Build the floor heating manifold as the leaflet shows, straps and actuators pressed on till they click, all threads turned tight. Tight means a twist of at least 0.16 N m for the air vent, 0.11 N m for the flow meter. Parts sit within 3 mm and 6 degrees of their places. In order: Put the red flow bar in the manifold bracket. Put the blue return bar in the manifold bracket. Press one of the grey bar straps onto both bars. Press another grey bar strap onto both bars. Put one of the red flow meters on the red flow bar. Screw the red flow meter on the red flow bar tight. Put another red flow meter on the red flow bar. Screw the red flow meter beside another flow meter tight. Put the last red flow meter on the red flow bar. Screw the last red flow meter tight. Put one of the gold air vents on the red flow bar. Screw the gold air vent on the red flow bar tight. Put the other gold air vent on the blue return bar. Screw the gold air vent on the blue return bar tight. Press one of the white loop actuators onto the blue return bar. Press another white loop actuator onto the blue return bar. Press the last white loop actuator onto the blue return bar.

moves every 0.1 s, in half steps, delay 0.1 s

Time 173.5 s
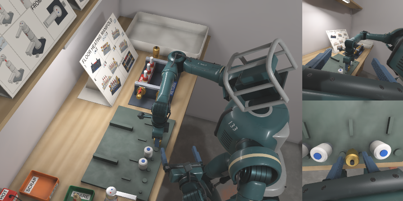C548 R524854504502600500513499599052e544795576 L538785447481507598598512518110e587843375

R500510500
hold
hold
R500500500500500500460
R500500500500500500460
R500500500500500500460
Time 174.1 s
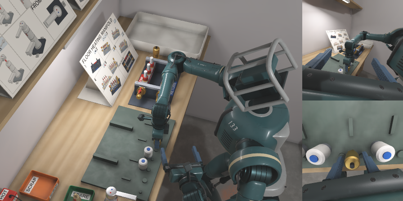C548 R524856504502600500512499599047e544795576 L538785447481507598598512518110e587843375

R500500500500500500460
R500500500500500500464
hold
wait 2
R500472502500492500500
R501444506500480500500
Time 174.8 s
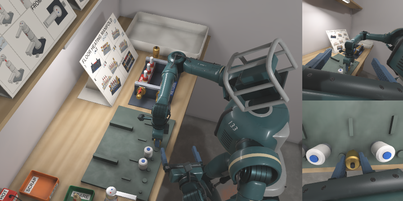C548 R524855504502600500512499599035e544794576 L538785447481507598598512518110e587843375

R503424524500464500500
R507416545500452500500
R511424568500446500500
R513442586500442500500
R514458598500442498500
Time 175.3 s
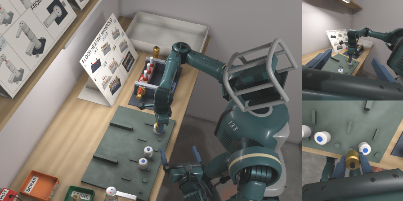C548 R526835516501600500471500596035e552785589 L538785447481507598598512518110e587843375

R516470600500442498500
R517480602500442500500
R517486606500442500500
R517492606500442500500
R517496606502442500500
